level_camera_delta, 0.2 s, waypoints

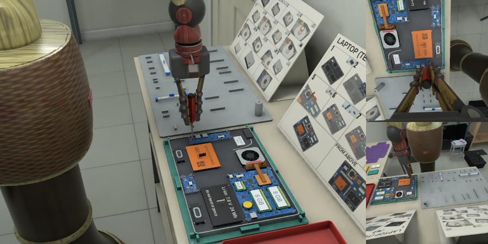R -4 580 888, 0 100 0, -99 0 -16, 16. Camera 1539, -3 56 83, 100 5 0

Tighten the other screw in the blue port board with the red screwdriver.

R499501501500500500484
